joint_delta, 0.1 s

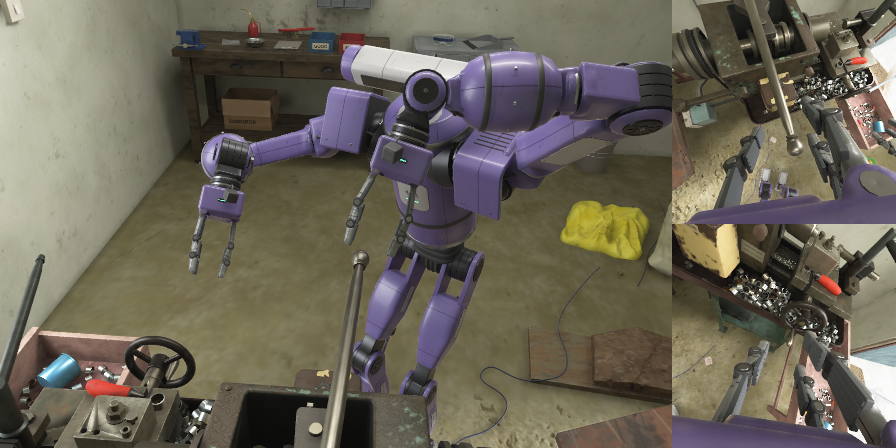R joints 47 66 -5 129 -118 78 7, 579 -189 239, 63 31 -71, 64 -73 25, 45. L joints 1 135 53 121 -70 71 91, 495 162 420, 49 0 -87, 40 -89 23, 60. Torso joints 469. Camera 1097 548 894, -67 -52 -53, -62 78 2

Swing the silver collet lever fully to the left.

R531480440461460517509500 L456546483457521476515500
